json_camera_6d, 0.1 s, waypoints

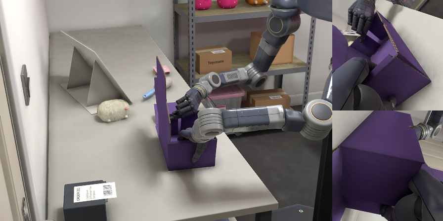R 22 25 1667, -88 47 -9, 22 22 -95, 0, tips 15 40 124, 17 51 124, 7 45 63, -10 43 56, -22 42 51. L 90 150 1476, -15 85 50, 15 52 -84, 18, tips 15 -37 121, 21 -70 125, 4 -69 125, -13 -69 121, -28 -68 109. Base. Camera 792, -3 -91 -41
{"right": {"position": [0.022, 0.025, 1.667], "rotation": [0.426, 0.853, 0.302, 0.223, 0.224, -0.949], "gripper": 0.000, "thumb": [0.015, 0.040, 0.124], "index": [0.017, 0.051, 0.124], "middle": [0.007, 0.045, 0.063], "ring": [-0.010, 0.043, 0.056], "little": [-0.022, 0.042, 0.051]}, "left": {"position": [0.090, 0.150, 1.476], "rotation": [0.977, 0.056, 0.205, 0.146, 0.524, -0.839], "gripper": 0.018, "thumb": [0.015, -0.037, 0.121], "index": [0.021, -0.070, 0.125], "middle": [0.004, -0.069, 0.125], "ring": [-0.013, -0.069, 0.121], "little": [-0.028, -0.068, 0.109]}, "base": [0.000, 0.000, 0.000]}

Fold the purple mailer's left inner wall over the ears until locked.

{"right": {"position": [0.023, 0.032, 1.667], "rotation": [0.415, 0.853, 0.315, 0.237, 0.233, -0.943], "gripper": 0.000, "thumb": [0.025, 0.070, 0.108], "index": [0.024, 0.021, 0.106], "middle": [0.007, 0.045, 0.063], "ring": [-0.010, 0.044, 0.056], "little": [-0.021, 0.042, 0.051]}, "left": {"position": [0.090, 0.153, 1.473], "rotation": [0.974, 0.051, 0.219, 0.150, 0.581, -0.800], "gripper": 0.002, "thumb": [0.017, -0.044, 0.119], "index": [0.021, -0.058, 0.122], "middle": [0.004, -0.059, 0.122], "ring": [-0.012, -0.064, 0.120], "little": [-0.027, -0.067, 0.109]}, "base": [0.000, 0.001, 0.001]}
